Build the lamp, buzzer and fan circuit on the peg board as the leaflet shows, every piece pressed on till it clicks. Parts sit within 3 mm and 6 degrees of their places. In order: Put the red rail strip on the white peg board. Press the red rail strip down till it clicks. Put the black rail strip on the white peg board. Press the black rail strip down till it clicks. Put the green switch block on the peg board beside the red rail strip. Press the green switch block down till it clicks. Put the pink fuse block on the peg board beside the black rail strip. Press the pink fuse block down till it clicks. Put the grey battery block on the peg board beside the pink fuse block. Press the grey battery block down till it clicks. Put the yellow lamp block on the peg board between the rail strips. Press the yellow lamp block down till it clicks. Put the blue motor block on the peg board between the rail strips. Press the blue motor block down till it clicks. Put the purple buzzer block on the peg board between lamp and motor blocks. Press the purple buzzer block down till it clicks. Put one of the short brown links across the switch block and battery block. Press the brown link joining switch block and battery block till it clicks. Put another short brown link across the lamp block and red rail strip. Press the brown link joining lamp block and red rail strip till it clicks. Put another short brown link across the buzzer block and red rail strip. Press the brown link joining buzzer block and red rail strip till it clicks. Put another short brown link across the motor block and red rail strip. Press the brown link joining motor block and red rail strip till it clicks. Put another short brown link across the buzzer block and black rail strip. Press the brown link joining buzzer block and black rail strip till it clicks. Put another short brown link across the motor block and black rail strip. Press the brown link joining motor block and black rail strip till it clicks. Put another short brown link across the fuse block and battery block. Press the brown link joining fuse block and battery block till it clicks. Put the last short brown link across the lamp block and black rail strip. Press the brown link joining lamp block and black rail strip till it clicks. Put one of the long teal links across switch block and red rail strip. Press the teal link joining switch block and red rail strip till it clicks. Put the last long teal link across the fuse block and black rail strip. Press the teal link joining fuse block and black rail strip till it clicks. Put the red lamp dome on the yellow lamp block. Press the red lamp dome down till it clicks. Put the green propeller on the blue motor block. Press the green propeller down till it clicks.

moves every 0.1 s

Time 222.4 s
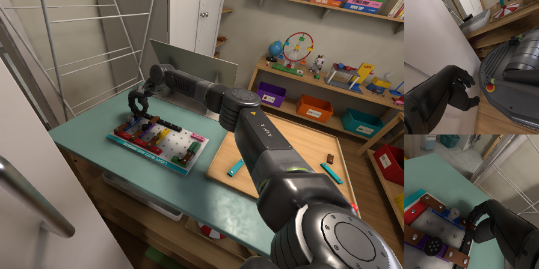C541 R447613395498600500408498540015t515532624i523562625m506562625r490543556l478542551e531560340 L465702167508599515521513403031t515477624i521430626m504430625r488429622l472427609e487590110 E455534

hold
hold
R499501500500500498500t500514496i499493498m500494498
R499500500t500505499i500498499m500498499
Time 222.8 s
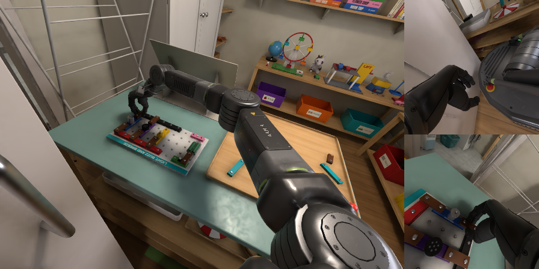C541 R446613395498600500408498540015t515532624i523562625m506562625r490543556l478542551e530560340 L465702167508599515521513403031t515477624i521430626m504430625r488429622l472427609e487590110 E455534

R499500500500500498500t500499500i500501500m500501500
Rt500499500
Rt500499500i500502500m500502500
Rt500499500i500502500m500502500
Ri500502500m500502500
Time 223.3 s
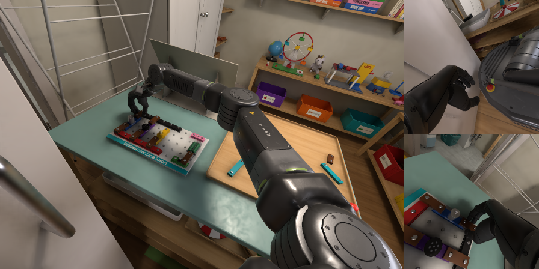C541 R446613395500600500408500540020t514529624i523564625m506564625r490543556l478542551e530560339 L465702167508599515521513403031t515477624i521430626m504430625r488429622l472427609e487590110 E455534

R500498500t500498499m500502500
R500492500t500497500i500502500m500503500
R501486500i500502500r500499501l500499501
R505487498i500502500m500502500r500499502l500500503
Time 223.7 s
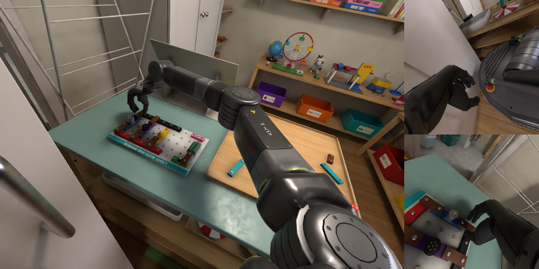C541 R447611395500600500408500540025t514527624i523566625m506567625r490543556l478542551e530559340 L465702167508599515521513403031t515477624i521430626m504430625r488429622l472427609e487590110 E455534

R510493495t501499500i500502500r500498506l500499503
R511498495t501499500m500501500r500499504l501498506
R509500496r500498506
R505502498r500499505l500500503
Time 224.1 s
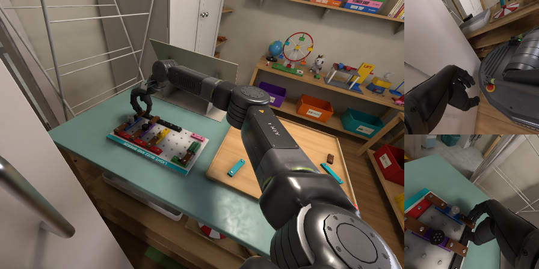C541 R451609394500600500408500540028t515525624i523568625m506568625r490540563l479539557e536558340 L465702167508599515521513403031t515477624i521430626m504430625r488429622l472427609e487590110 E455534

R502504498l500500502
R500506499
R499507500m501500500r500500501
R499509500
